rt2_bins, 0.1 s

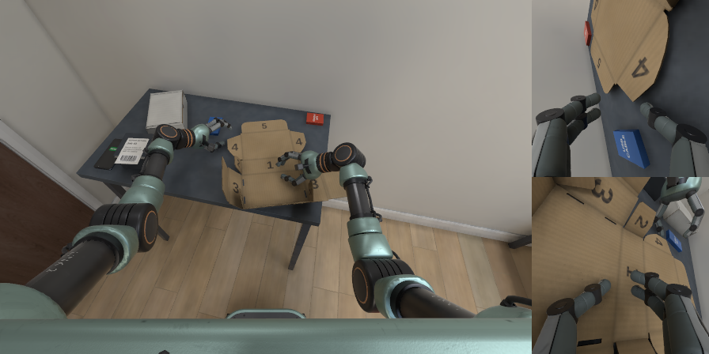R 597 -61 810, 31 71 -63, 78 20 60, 27, tips 0 -22 145, 12 22 147, -12 22 147. L 749 157 826, 61 -61 -51, -37 36 -86, 54, tips 0 36 145, 12 -35 147, -12 -35 147. Base. Head 0 55. Camera 124 0 1445, 57 0 -82, 0 -100 0

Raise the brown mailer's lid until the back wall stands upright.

0 128 128 128 128 125 132 173 128 128 128 128 128 128 128 128 128 129 124 127 127 127 129 144 128 128 128 128 128 128 128 128 128 128 128 128 128 128
